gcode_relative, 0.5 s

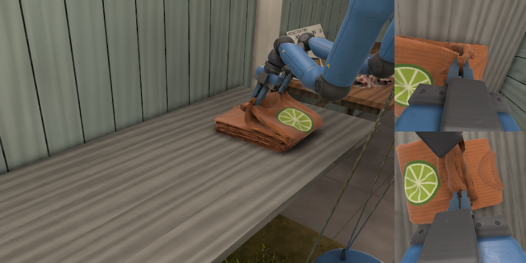R 523 -122 162, 13 58 -81, 98 3 17, 8. L 518 48 160, 27 29 -92, 96 2 29, 13. Base. Camera -235 1161 652, 62 -66 -42, -72 -69 0

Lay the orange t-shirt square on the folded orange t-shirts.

T1 G91 G1 X21.0 Y2.2 Z-18.6 A-0.2 B1.2 C-0.2 S5.5
T2 G91 G1 X21.3 Y2.1 Z-18.2 A-0.5 B1.8 C0.0 S8.0
